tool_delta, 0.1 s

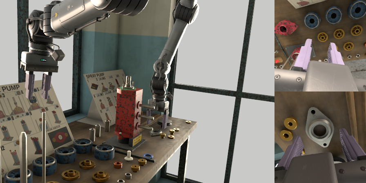R 125 401 1288, 0 100 0, -82 0 57, 80. L -290 176 784, -9 100 -1, 76 7 64, 36. Base. Camera 452, 1 18 98, 100 -7 0

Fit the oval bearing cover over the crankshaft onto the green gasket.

R502499529499499501500 L500499500 B500500500
